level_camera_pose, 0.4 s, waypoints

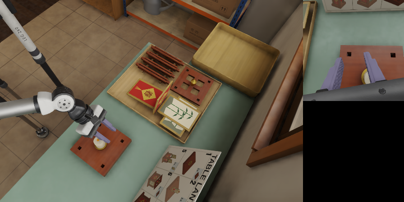R -131 755 233, 56 79 -27, -37 -5 -93, 40. Base. Camera 875, 4 89 45, 100 -4 0
R467689308556579473463495407040 B500500500

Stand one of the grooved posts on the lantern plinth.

R477694343563569465454496411036
